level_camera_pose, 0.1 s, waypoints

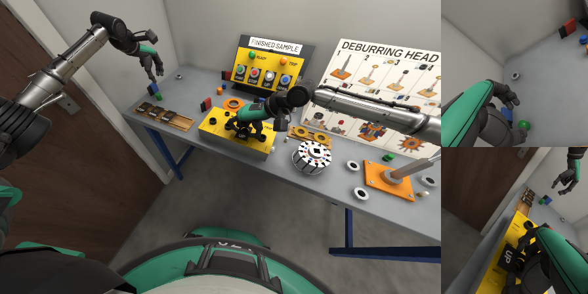R 74 401 332, -6 100 0, -90 -6 43, 25, tips 17 19 107, 17 74 107, 6 45 63, -10 43 56, -22 41 51. L -270 330 589, -1 100 0, -15 -1 -99, 40, tips 15 -19 124, 24 -74 125, 6 -74 125, -10 -40 66, -21 -39 60. Base. Head 9 49. Camera 464, -1 82 57, 100 2 0
R518600333494600500410494543025t500500500i500500500m500500500r500500500l500500500 L432582397499600500485499401040t500500500i500500500m500500500r500500500l500500500 B500500500 E500500

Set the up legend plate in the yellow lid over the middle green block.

R518600333494600500410494543010t500504499i500496499r500499500l501499501 L432582397499600499484499401039m499500500r500500499 B500500501
